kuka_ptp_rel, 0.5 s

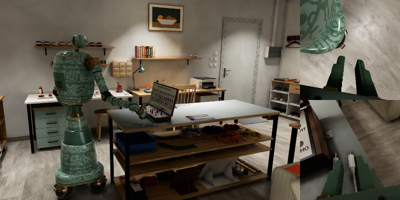R joints 4 22 81 64 58 -58 139, 203 -778 837, 56 -53 -64, -68 -73 1, 23. L joints -13 10 -16 59 27 -60 27, 106 259 554, -19 0 -98, -1 100 0, 20. Torso joints 419. Base. Camera -1311 -1936 1404, 77 60 -20, 62 -79 1

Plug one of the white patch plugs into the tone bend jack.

R: PTP_REL {A1 1.62, A2 3.31, A3 -0.60, A4 -10.14, A5 1.20, A6 6.19, A7 -7.47}
R: GRIP(0.2)
L: PTP_REL {A1 -0.03, A2 -0.08, A3 0.00, A4 0.15, A5 -0.17, A6 -0.20, A7 0.23}
